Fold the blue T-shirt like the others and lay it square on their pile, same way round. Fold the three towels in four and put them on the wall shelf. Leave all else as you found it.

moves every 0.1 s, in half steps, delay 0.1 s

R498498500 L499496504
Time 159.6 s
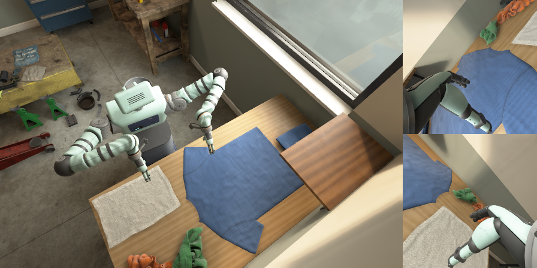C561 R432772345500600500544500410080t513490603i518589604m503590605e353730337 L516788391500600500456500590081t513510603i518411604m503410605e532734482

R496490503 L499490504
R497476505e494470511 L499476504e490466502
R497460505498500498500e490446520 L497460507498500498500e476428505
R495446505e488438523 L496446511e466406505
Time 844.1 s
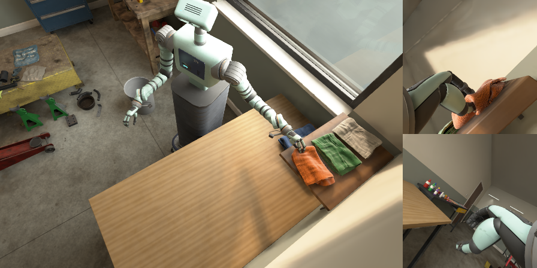C561 R395791429486578439451441436042t513512605i518567605m504567605e442784536 L637755370545552428472585544004t505475604i518460605m502457608e585773476

L507478486509500506500
L511474483512500508500
L510472481511500506500
L509470482511500506500
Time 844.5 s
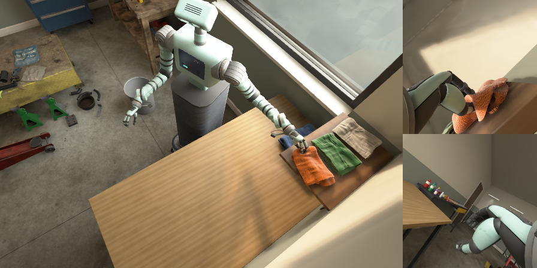C561 R395791429486578439451441436042t513512605i518567605m504567605e442784536 L638752367543558431469581549004t505476604i518461604m502457607e591770474

L509468484509500506500
L509466484509500506500
L510464481511500506500
L514462479512500508500t511468487
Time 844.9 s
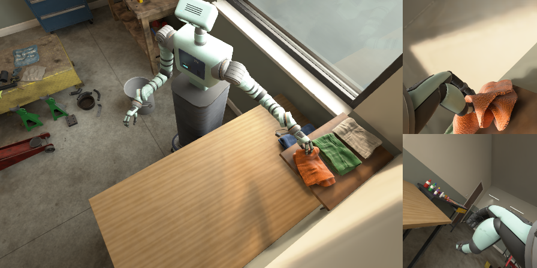C561 R395791429486578439451441436042t513512605i518567605m504567605e442784536 L641746363540565436465576556004t505476604i518462604m502457607e600763470

L516460476509500506500
L515458474509500506500
L513456475509500506500
L513456475509498506500
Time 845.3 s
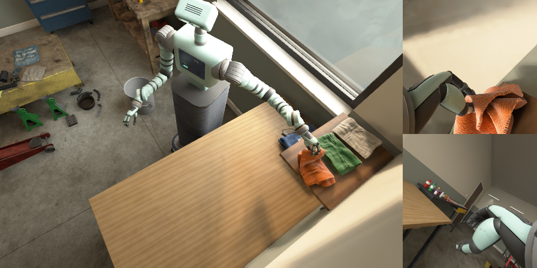C561 R395791429486578439451441436042t513512605i518567605m504567605e442784536 L645738358536573442462569562004t505476604i518462604m502458607e609754464

L515456474511498506500e532446467
L515458474511500506500e530440469
L515458474509500506500t511467487
L513456475507500507500
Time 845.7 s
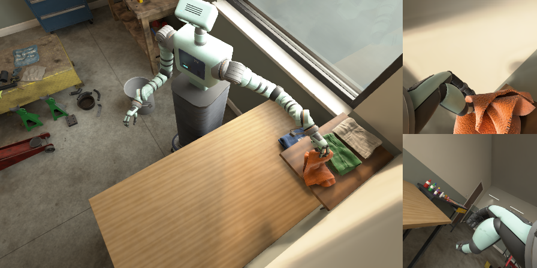C561 R395791429486578439451441436042t513512605i518567605m504567605e442784536 L648730352533579448458561567003t505477605i518463604m502458607e616742456

L513458475509500504500
L515458474509500504500
L515458474507500505500
L515460474507500505500
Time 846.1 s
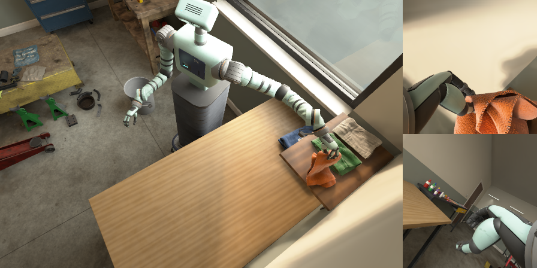C561 R395791429486578439451441436042t513512605i518567605m504567605e442784536 L652722346529584454456554571003t505477605i518463604m502459606e619730448

L515458474507500505500
L515458474507500503500
L513458475507500503500
L513458475507498505500
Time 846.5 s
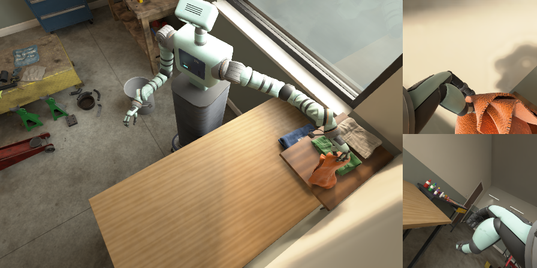C561 R395791429486578439451441436042t513512605i518567605m504567605e442784536 L655715341526587458454549574003t505477605i517464603m502459606e619720440

L516460476507498505500
L512464479505500503500
L509468484502500502500
L509472486502500502500
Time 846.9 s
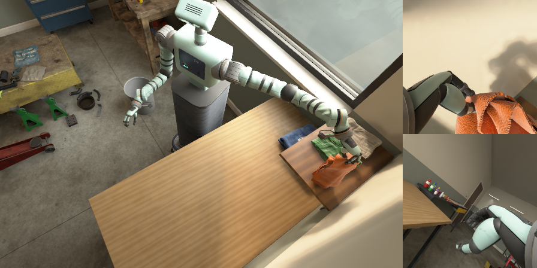C561 R395791429486578439451441436042t513512605i518567605m504567605e442784536 L659706335522590463452543577003t505477605i517464603m502459606e617710430

L509472486504500501500
L509474484
L507474484502498502500
L503482493
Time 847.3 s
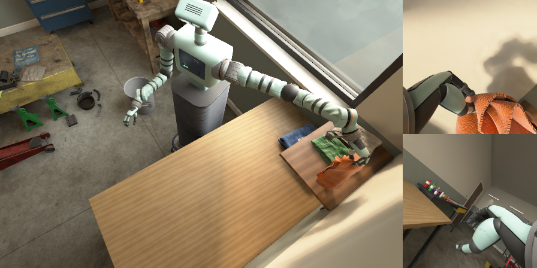C561 R395791429486578439451441436042t513512605i518567605m504567605e442784536 L662701331521592466452540578003t505477605i517464603m502459606e613701424

hold
L498494502500500498500
hold
hold
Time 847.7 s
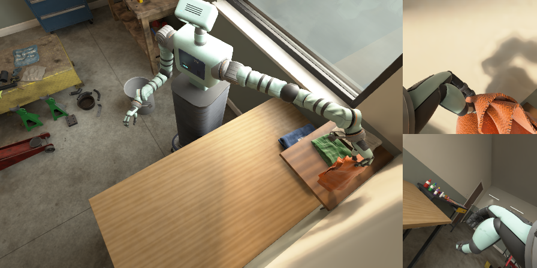C561 R395791429486578439451441436042t513512605i518567605m504567605e442784536 L662699329521592467451539578003t505477605i517464603m502459606e611698421

hold
hold
hold
L497496505
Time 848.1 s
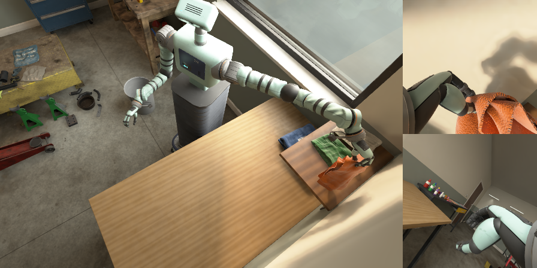C561 R395791429486578439451441436042t513512605i518567605m504567605e442784536 L662699329521592466451540578003t505477605i517464603m502459606e611698421

hold
hold
hold
hold
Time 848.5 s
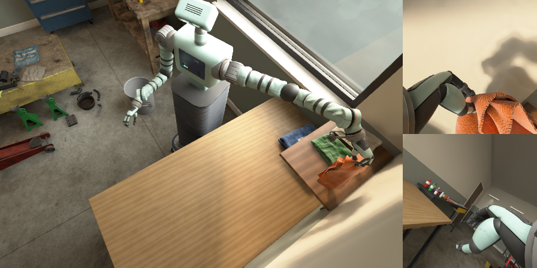C561 R395791429486578439451441436042t513512605i518567605m504567605e442784536 L662699330521592466451540578003t505477605i517464603m502459606e611698421

hold
hold
hold
hold
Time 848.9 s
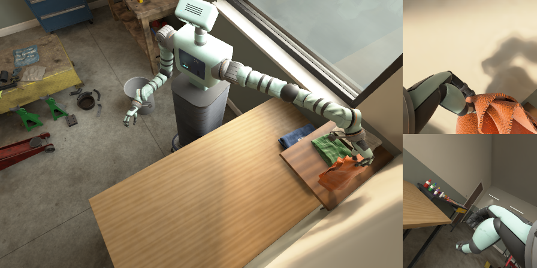C561 R395791429486578439451441436042t513512605i518567605m504567605e442784536 L662699330521592466451540578003t505477605i517464603m502459606e611698421

hold
hold
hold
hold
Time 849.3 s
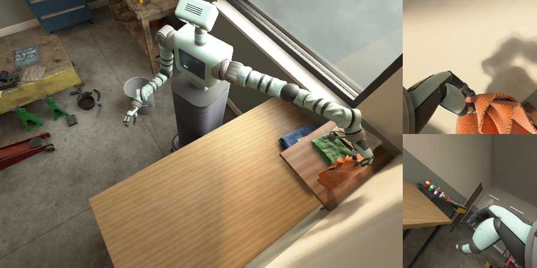C561 R395791429486578439451441436042t513512605i518567605m504567605e442784536 L662699330521592466451540578003t505477605i517464603m502459606e611698421

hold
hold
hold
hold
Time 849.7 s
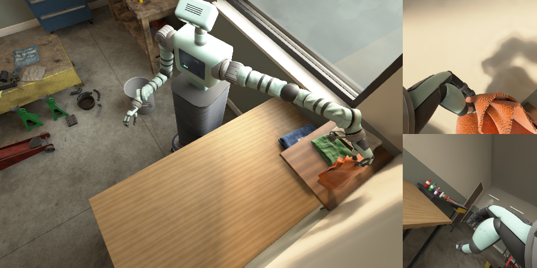C561 R395791429486578439451441436042t513512605i518567605m504567605e442784536 L662699330521592466451540578003t505477605i517464603m502459606e611698421

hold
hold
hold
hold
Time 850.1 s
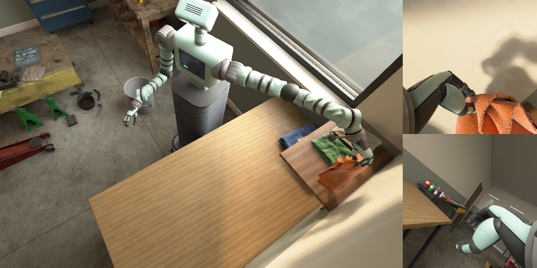C561 R395791429486578439451441436042t513512605i518567605m504567605e442784536 L662699330521592466451540578003t505477605i517464603m502459606e611698421

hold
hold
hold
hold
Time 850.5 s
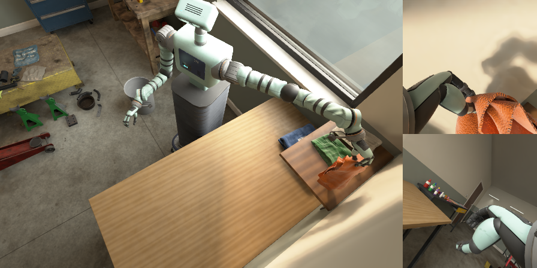C561 R395791429486578439451441436042t513512605i518567605m504567605e442784536 L662699330521592466451540578003t505477605i517464603m502459606e611698421

Lt508486497i499502499m501500498
Lt508494500i500494502m501498499
Lm502499498
Li500494502m501503497
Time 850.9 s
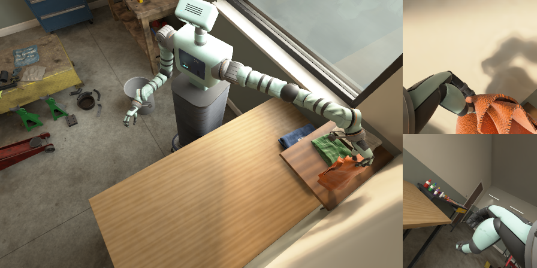C561 R395791429486578439451441436042t513512605i518567605m504567605e442784536 L662699330521592466451540578006t505477605i517461604m502456606e611698421

Li500494501m501504496
Li500494501m500505496
Li500494501m500504496
Lm500505496
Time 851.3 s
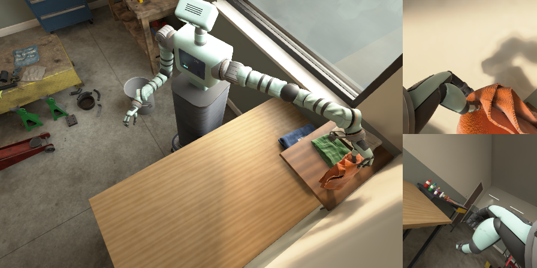C561 R395791429486578439451441436042t513512605i518567605m504567605e442784536 L662699330521592466451540578008t511476606i517454606m504457603e611698421

Li501494501m501505496
Li501494501m501505495
Li501494501
Li500494501m500505495
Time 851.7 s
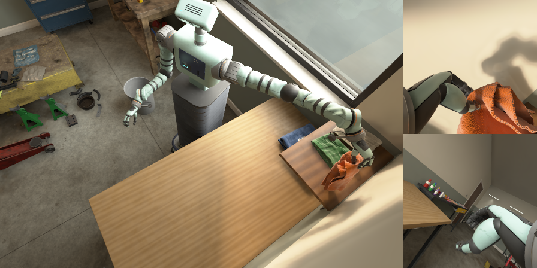C561 R395791429486578439451441436042t513512605i518567605m504567605e442784536 L662699330521592467451540578008t512476606i517452607m504459602e611698421

Li500494501
Li500494501
Li500494501
Li501494500
